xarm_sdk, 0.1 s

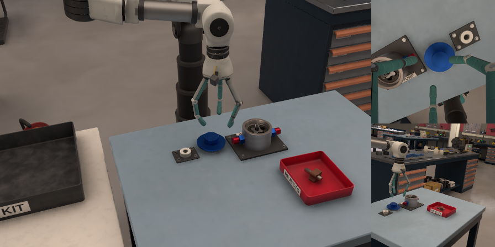R 549 -135 99, 1 0 -100, -88 -48 -1, 72, tips 0 -42 200, 37 21 199, -37 21 200. Camera 1407 -541 730, -78 28 -56, 36 93 -4
arm.set_servo_cartesian([549.2, -135.5, 98.5, -179.5, 0.0, -61.2])
arm.set_gripper_position(349)
arm.move_thumb(0.0, -42.2, 199.6)
arm.move_index(36.6, 21.2, 199.3)
arm.move_middle(-36.7, 21.2, 199.7)

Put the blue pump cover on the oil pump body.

arm.set_servo_cartesian([542.9, -152.6, 68.8, -180.1, 0.0, -57.4])
arm.set_gripper_position(350)
arm.move_thumb(0.0, -42.4, 199.7)
arm.move_index(36.9, 21.4, 199.4)
arm.move_middle(-37.0, 21.4, 199.8)
